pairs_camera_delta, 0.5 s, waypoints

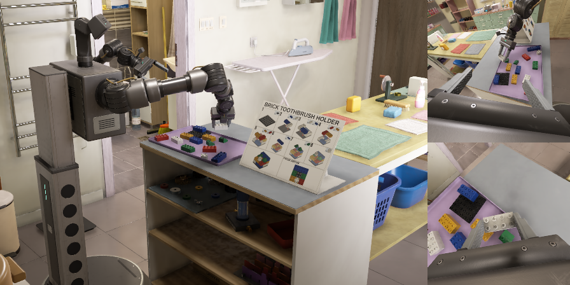R 35 -87 2607, -8 53 84, 99 -5 12, 62. L -272 -328 2657, 84 52 -14, -49 65 -58, 110. Base. Camera 870, 0 -94 -33

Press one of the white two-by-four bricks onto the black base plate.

R: position x=-60 y=-18 z=+52 rotation rx=-0.2 ry=-32.7 rz=-11.7 grip=-13 | L: position x=+0 y=+0 z=+0 rotation rx=+0.0 ry=+0.9 rz=+0.2 | base forward=+0 left=+0 turn_left=+0.0
